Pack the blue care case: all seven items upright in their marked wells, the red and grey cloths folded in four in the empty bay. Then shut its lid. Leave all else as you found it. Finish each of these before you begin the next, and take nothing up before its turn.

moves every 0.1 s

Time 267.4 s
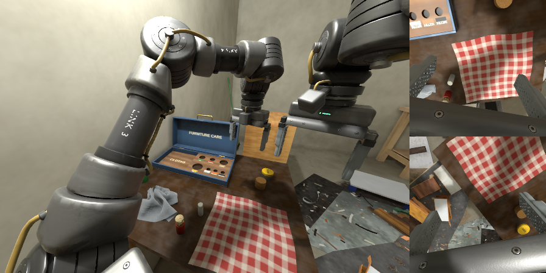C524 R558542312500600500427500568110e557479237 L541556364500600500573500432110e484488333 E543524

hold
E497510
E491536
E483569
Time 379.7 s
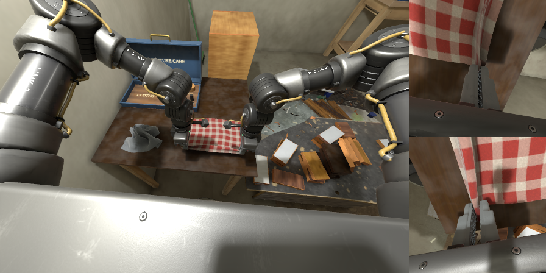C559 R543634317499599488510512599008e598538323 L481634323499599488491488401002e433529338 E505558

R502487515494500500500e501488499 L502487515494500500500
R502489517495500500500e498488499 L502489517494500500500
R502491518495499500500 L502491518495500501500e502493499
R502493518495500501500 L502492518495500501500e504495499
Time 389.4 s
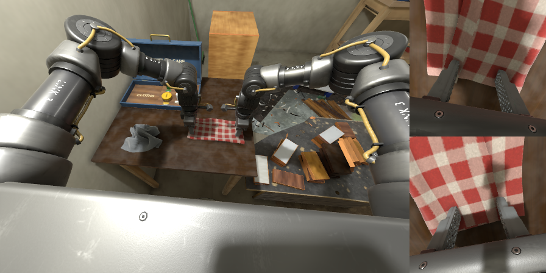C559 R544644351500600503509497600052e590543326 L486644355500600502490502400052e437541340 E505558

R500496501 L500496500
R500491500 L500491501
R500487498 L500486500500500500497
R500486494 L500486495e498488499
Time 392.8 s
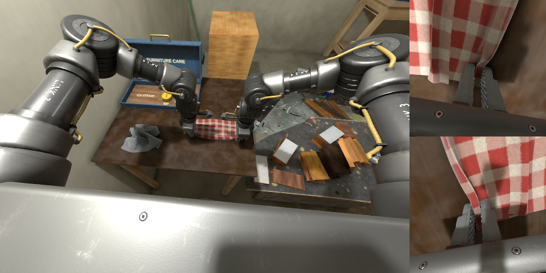C559 R543645339501600502509498600011e593543325 L486644346500600502490502400011e435541340 E505558

R501501505500500500494 L500502504499500500494
R501501506 L500502505
R501501505 L500502505
hold
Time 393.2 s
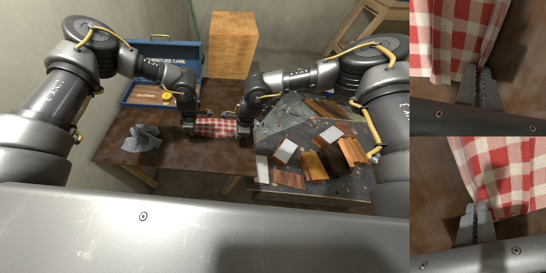C559 R543644341501600502509498600003e593543325 L486644348500600501490501400008e436541340 E505558

hold
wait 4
R500499502 L500499502
R500496503 L500496503
R500490505 L500491505
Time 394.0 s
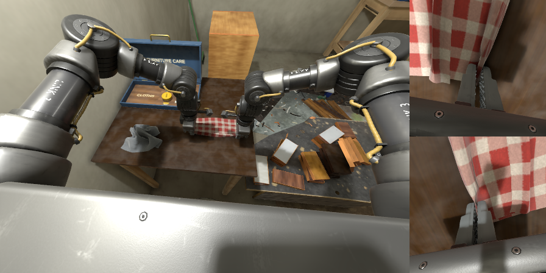C559 R543644342501600502509498600003e593543325 L486644348500600501490501400008e436540340 E505558

R501484506 L500485505
R501478508 L500477506e499481498
R502474510499500500500 L500473508e500477497
R502471512 L501471510499500500500
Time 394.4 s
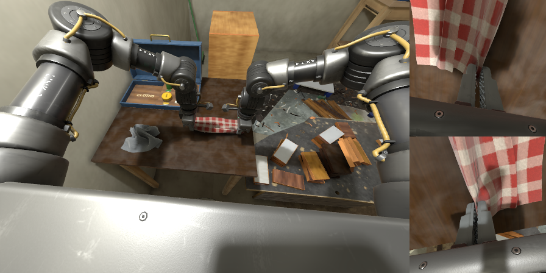C559 R544636345500600501509499600003e593537325 L486636351500600501490501400008e435534339 E505558

R502471513 L501472512
R501472514 L501472514
R502472515 L501472515
R502472515 L501472516
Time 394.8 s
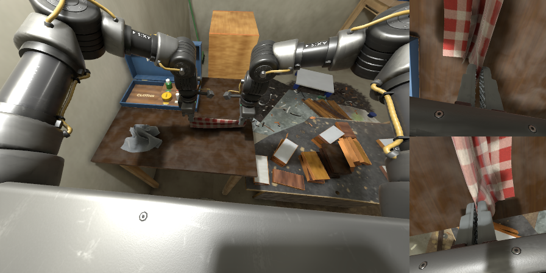C559 R544625350500600501509499600003e593530323 L487625356501600500490500400008e435526337 E505558

R502473516 L501473515
R502477514 L501477514
R501482511 L500482511
R501488507 L500488508
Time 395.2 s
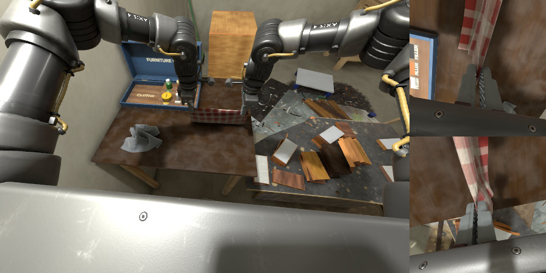C559 R545615356500600501509499600003e592524322 L487615361500600500490500400008e436521336 E505558

R501493504 L500492505
R501497502
hold
hold
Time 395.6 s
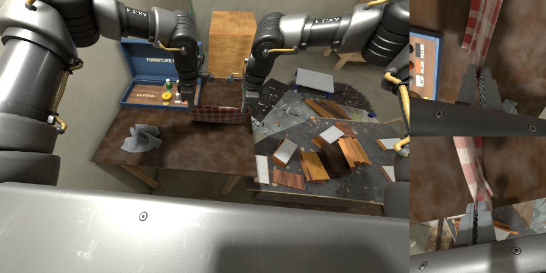C559 R545613357500600501509499600003e591523322 L487613363501600500490500400008e436520336 E505558

hold
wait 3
R500500499 L499500498
R500501497 L499501497
R499502494502500500500 L499502494502500500500
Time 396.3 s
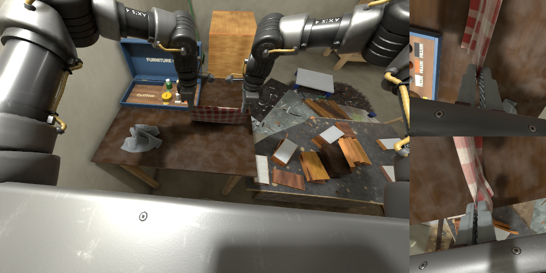C559 R545614356500600501509499600003e591523322 L487614362500600501490501400008e436520336 E505558

R499503490503500500500 L499503490503500500500
R499505486504501500500 L498505486504500500500
R499506484504501500500 L498507483504499500500
R498508483504500500500 L498508482505499500500e495499500
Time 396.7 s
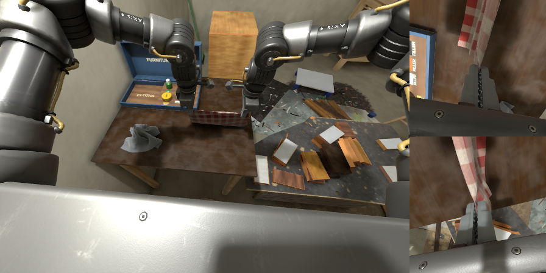C559 R544616351500600506510494599003e594524322 L486616356500600506491506401002e433520336 E505558

R498509483505500499500 L498509482505500500500
R498510484505500499500 L498510484505500500500
R499511484505500500500 L498512485505500499500
R499513486505500500500 L499513486505500499500
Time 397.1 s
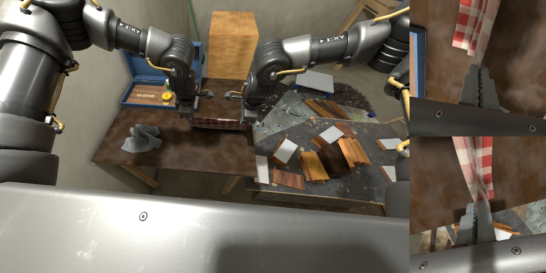C559 R544620345501599513510487599003e596526322 L486621350501599514491514401002e432522336 E505558

R499514487506500500500 L499514486506500500500
R498514487506500499500e496506503 L499514487506500500500
R499515487506500499500e494506503 L498514487506500500500
R499515487506500499500 L498515488506500499500
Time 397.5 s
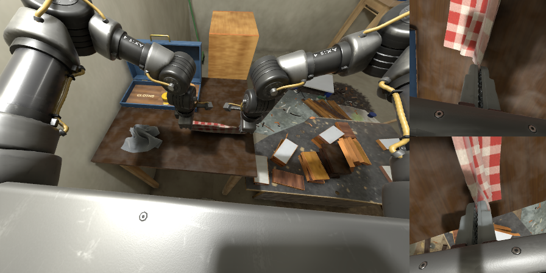C559 R543626340502598521509479597003e595528323 L485626345501598522491522403002e433525337 E505558

R498515488506500500500 L499515488506500499500
R499515489506500500500 L499515489506500499500
R500516490506500499500 L499516489506500500500
R499516490507500499500 L499517490506500500500
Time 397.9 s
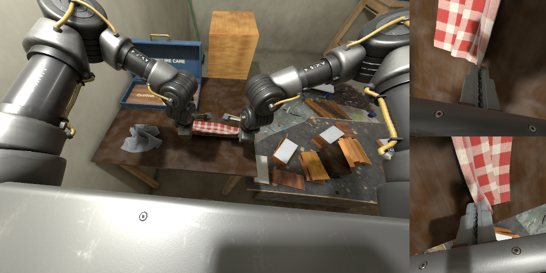C559 R543632335503595530509470595003e592533324 L485632341502595530491530405002e436530338 E505558

R499517490507500499500 L499517490507500500500e516513503
R499517491507500499500 L499517491507500499500e517515502
R499517492506500499500 L500517492507500499500e519514501
R499515493505500500500 L499515493506500500500
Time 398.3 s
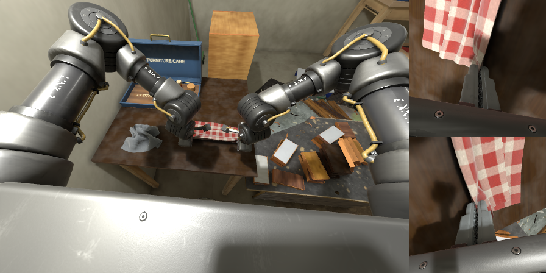C559 R542639332504592538509462592003e586539327 L485639337504592538492539408002e443536339 E505558

R500512494504500500500 L499511495504500500500
R500508496504500500500 L500508496503500500500
L500505497
R499502499 L499502498501500500500
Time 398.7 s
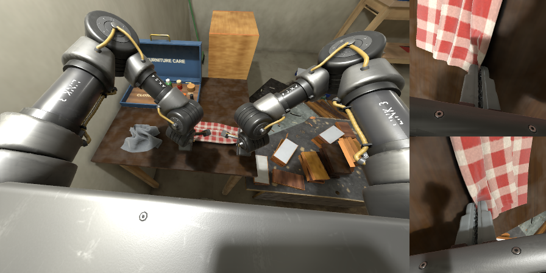C559 R542642331503591542509458590003e582543327 L484642336503591542492542410002e448539339 E505558

hold
hold
hold
R501499499498500500500 L500500499498500500500
R501499497495501500506 L500500498495500500506
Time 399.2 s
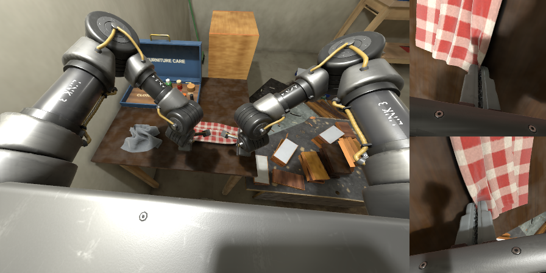C559 R542642330503591541509459591003e583543327 L484642336504591541492541409002e447539339 E505558

R500498496491501500500 L500499497490500501500
R500498494487500500525 L499499495487500501526
R500497494487500501500 L500497494486501501500
R499495494488500502500 L500495495487501501500
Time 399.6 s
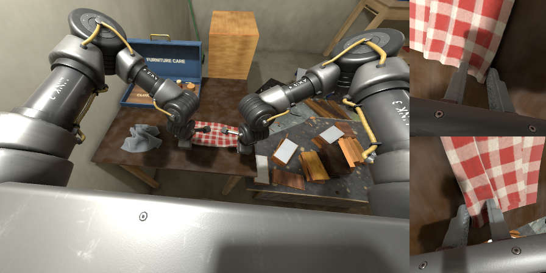C559 R543641328503596527510473596028e589542326 L484641334502596527491527404028e440538339 E505558

R500489497489500502500 L501489497489500501500
R500483499490500501500 L500483500490500501500
R500480501491500501500 L500480501491500501500
R500479501491500501500 L500479501491500501500
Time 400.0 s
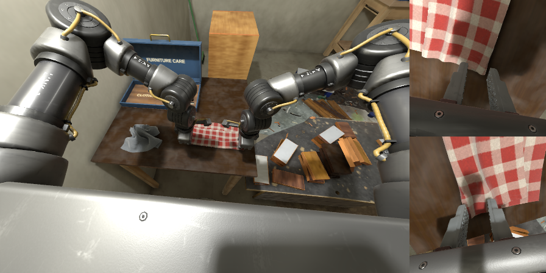C559 R542635328502599514510486599028e593537324 L484636334501599513490513401028e435533339 E505558

R500479502491500501500 L500479501491500501500
R500480502491500500500 L500480501491500501500
R500484501493500500500e502486497 L500484501493500500500e495487497
R500490500495500500500e501489498 L500490501496500500500
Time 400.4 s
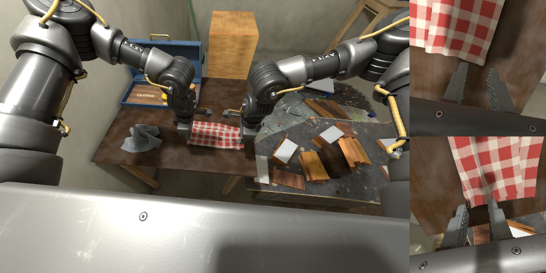C559 R542628328501600502510498599028e596531323 L484628334500600502490502400028e432527337 E505558

R500495500 L500495501
hold
hold
hold
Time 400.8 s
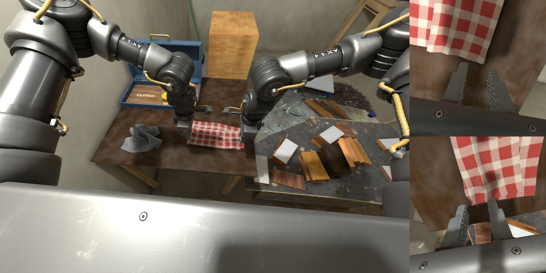C559 R542627328501600500510500599028e595529323 L484627334500600500490500400028e432526337 E505558

R498503500 L501503499
R496506500501500500493 L503506499500500500493
R493512500 L506512500
R490517500501499501486 L508516500501500500486
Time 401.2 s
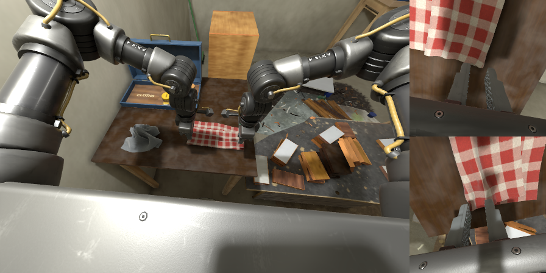C559 R540630329501600501510499599015e594531324 L486630334500600500490500400016e433528338 E505558

R488520501 L509519500
R488520501501500500500 L509519500501499500500
R490519501502500500500 L507519500501499500500
R493518500 L504518500501500500500
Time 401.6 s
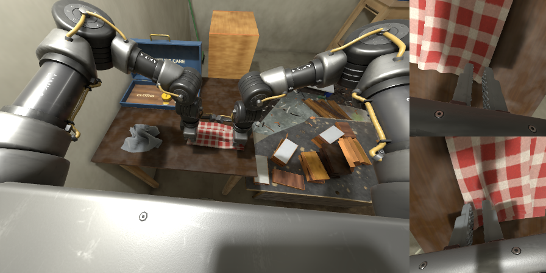C559 R536638329500600503509497600014e589538326 L489638334500600502491502400014e438534339 E505558

R497517500 L502517500
R499516500500500500497 L501516500501500500497
R500512500 L500512500
R500507500 L500507500
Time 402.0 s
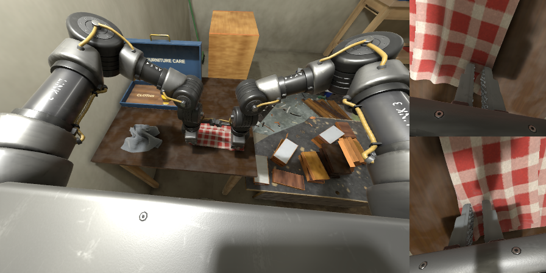C559 R536643329500600502509498600014e588543326 L489643334500600503491503400011e439540339 E505558

R500504500 L500505499
R500503500 L500504500
R500503500 L500503500
R500502500
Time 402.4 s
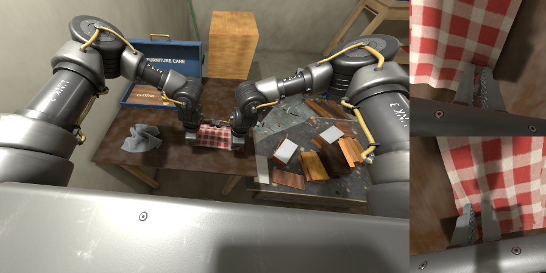C559 R536644329500600503509497600011e588544327 L489644334500600503491503400011e439541340 E505558

hold
hold
R500501501500500500508 L500501501499500500508
R500501502500500500516 L500501502499500500516
R500501503 L500501503
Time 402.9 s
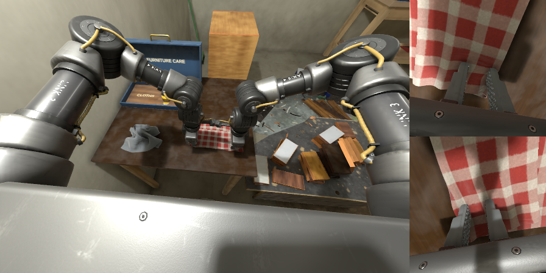C559 R536644330500600503509497600027e588544327 L489644335500600502491502400027e439541340 E505558

R501501504499500500512 L500502504499500500508
R501501504 L500502505
R501502505499500500508 L500501505500500500507
R501501505 L500501505500500500500e502496500
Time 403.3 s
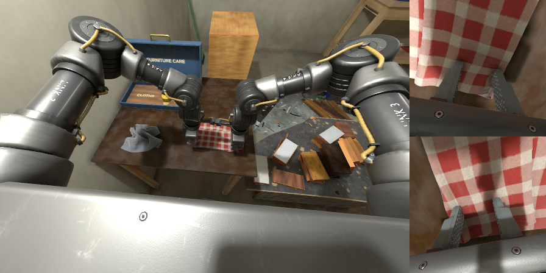C559 R536644331500600501509499600042e588544327 L490644336500600501491501400042e439541340 E505558

R501501505500500500507 L500501505500500500507e502497500
R501501506 L500502506
R500501505500500500508 L501501505500500500508
R500501506 L500501505
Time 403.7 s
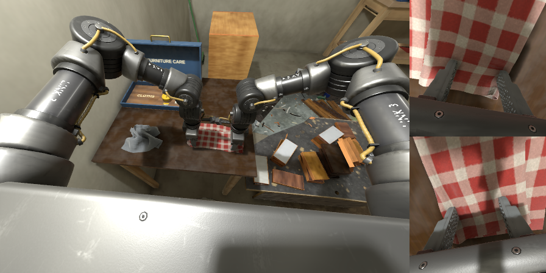C559 R536645333500600501509499600057e588545327 L490645338500600501491501400057e439541340 E505558

R500501505500500500507 L500502505500500500507
R501501505 L500501505
R501501505500500500508 L501501505500500500508
R501501505 L501501505
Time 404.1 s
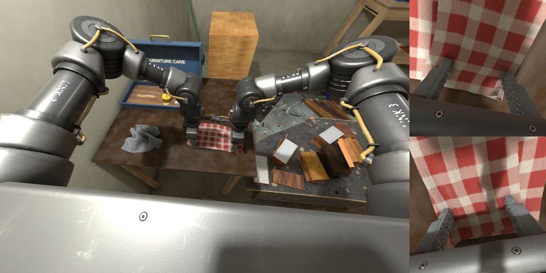C559 R536645335500600500509500600073e588545327 L490645340500600500491500400072e439541340 E505558

R501501505500500500507 L501501505500500500507
R500501505 L500501505
R500501505501500500508 L500501505500500500508
R500501505 L500502505
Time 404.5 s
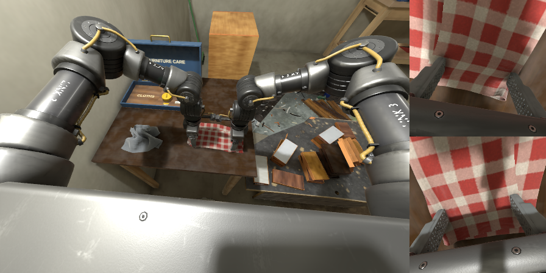C559 R536645337500600500509500600088e588545327 L490645342500600500491500400087e440541340 E505558

R501501505500500500507 L500502505500500500508
R501501506 L500501505
R501501506500500500508 L501501505500500500508
R500501506 L501502505
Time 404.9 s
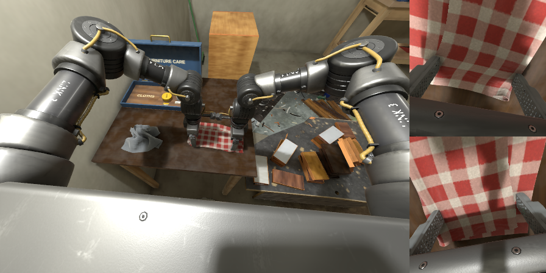C559 R537645339500600500509500600103e588545327 L490645344500600500491500400102e440541340 E505558

R500501505 L501502505
R500501504501500500497 L500501504
R500501503 L500501503
L500502502
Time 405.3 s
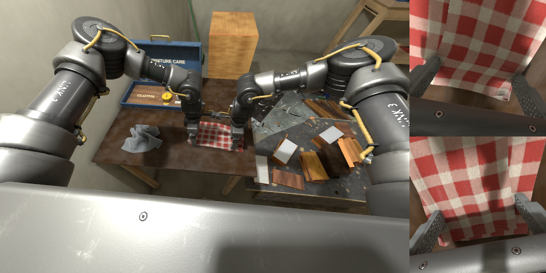C559 R537645340500600500509500600100e587545327 L490645345500600500491500400102e440541340 E505558

hold
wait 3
R501499501500500500503 L500500500
R501497501 L500497501500500500497
R501493501 L500493501
